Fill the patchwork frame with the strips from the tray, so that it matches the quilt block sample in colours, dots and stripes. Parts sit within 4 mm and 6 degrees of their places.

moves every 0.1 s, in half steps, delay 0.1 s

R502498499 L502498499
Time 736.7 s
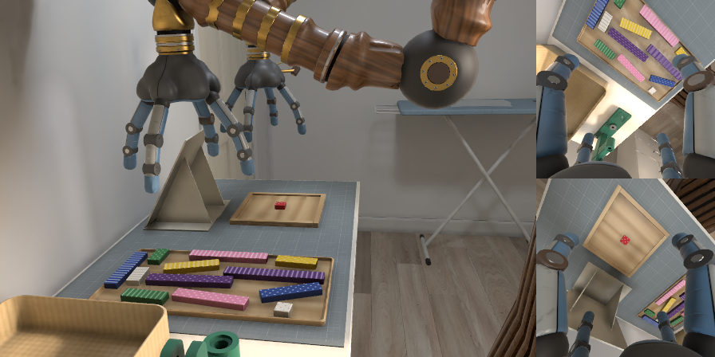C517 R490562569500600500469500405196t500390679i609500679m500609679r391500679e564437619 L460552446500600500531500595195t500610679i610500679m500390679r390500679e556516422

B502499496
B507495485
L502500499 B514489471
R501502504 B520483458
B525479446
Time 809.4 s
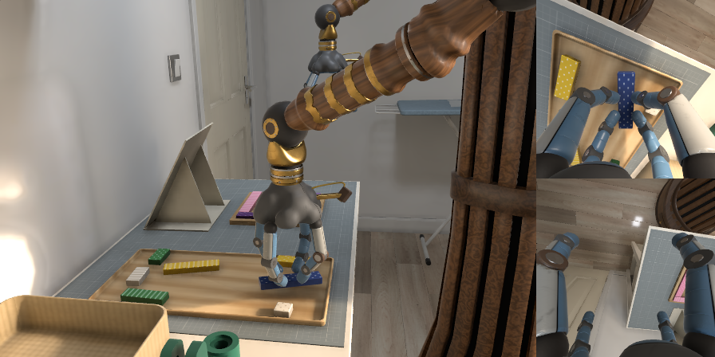C517 R545562662500600500426500433196t500390679i609500679m500609679r391500679e634437668 L502607459500600500582500443034t500527678i527499678m501473678r472501678e570485400

L493478597500510500500
L492488602500510500500
L492494602499510498500
L494498603499512498500
L494500603500512500500e455548559
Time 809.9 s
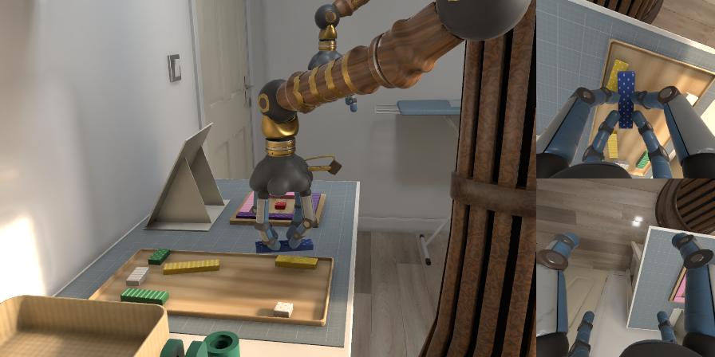C517 R545562663500600500426500433196t500390679i609500679m500609679r391500679e634437668 L500603487500600500576500435034t500527678i527499678m501473678r472501678e561497413

L493500601500510500500e458548562
L492498602500510500500e463548571
L492498602500510500500e468546577
L493498601500510500500e468542582
L494500603500510500500
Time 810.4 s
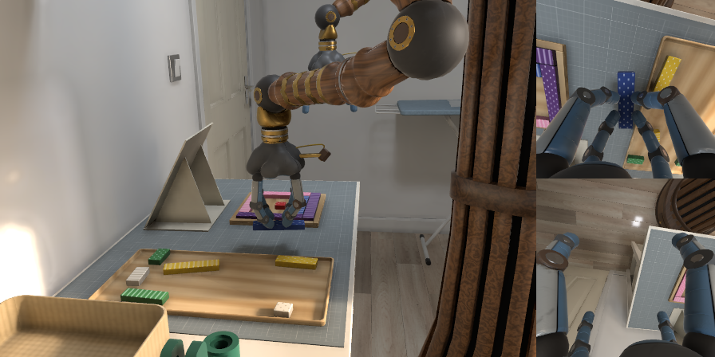C517 R545562662500600500426500433196t500390679i609500679m500609679r391500679e634437668 L498603515500600499569499428034t500527678i527499678m501473678r472501678e551510432

L494500603500510500500
L493498601500510500500
L493498601500512500500
L493502601502512499500
L492508592500510500500
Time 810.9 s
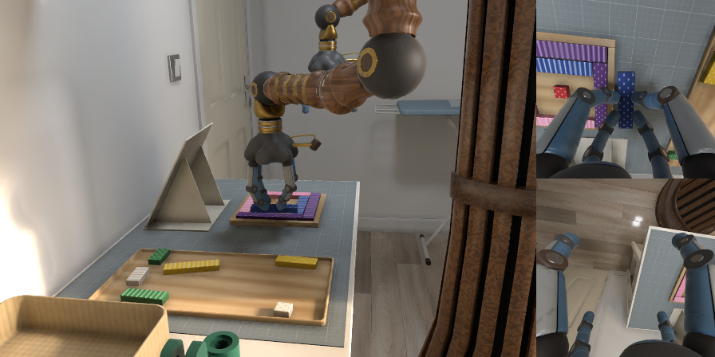C517 R545562663500600500426500433196t500390679i609500679m500609679r391500679e634437668 L496603541501600499562498422034t500527678i527499678m501473678r472501678e546517452

L495514578501508502500
L497518557501506502500
L498522533
L497516514
L499506503
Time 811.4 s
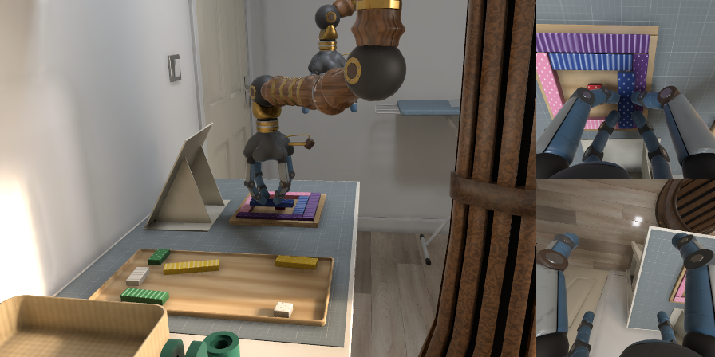C517 R545562663500600500426500433196t500390679i609500679m500609679r391500679e634437668 L494609561501600498557498418034t500527678i527499678m501473678r472501678e545520473

hold
hold
hold
L499504498499502496500
L499506498500502493500
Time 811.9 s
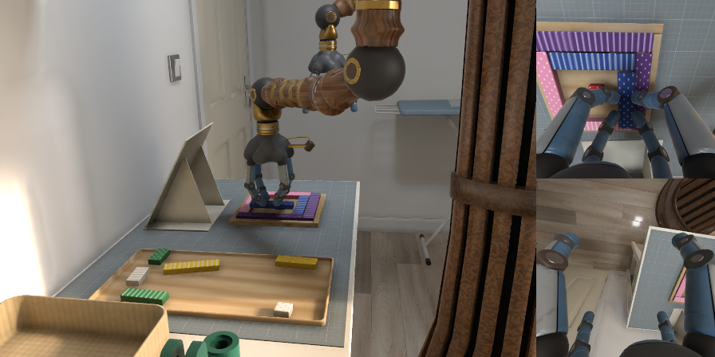C517 R545562663500600500426500433196t500390679i609500679m500609679r391500679e634437668 L494609561501600499556498417034t500527678i527499678m501473678r472501678e545520473

L498506501500500493500
L499508498498500494500
L499506496499500496500
L499504498
L496504498
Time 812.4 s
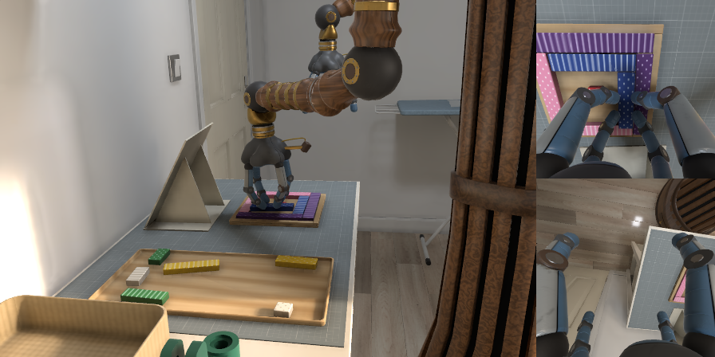C517 R545562663500600500426500433196t500390679i609500679m500609679r391500679e634437668 L494611561507600498556495417034t500527678i527499678m501473678r472501678e544520476

L494502499
L497504499501500504500
L501506497502500506500
L503508493502500506500m499503499
L503506491502500506500
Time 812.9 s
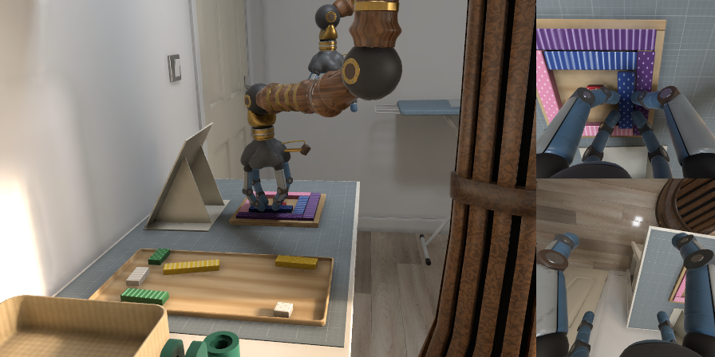C517 R545562663500600500426500433196t500390679i609500679m500609679r391500679e634437668 L493613562505600498556496417034t500527678i527499678m501473678r472501678e544520476

L502504492
L501502494
hold
hold
hold
hold
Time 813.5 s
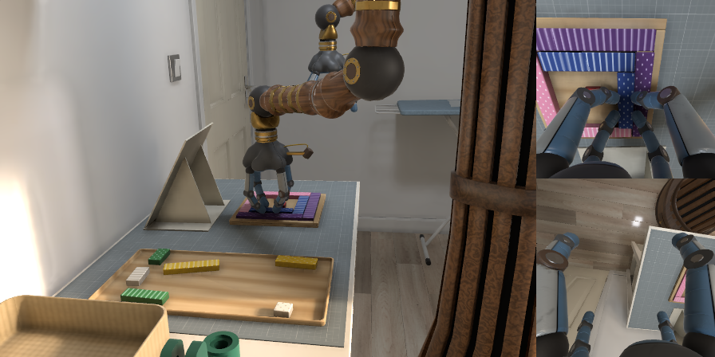C517 R545562663500600500426500433196t500390679i609500679m500609679r391500679e634437668 L494614561502600499556498417033t500526678i527499678m501473678r472501678e545520474

hold
L499498496
hold
L499500496
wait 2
Lt500501500m498502499r502499499
Lt500503500i501501499m498499499r499499499
Lt500506501i504501500m498496500r496499500
Lt500506501i505501501m498494501r495499501
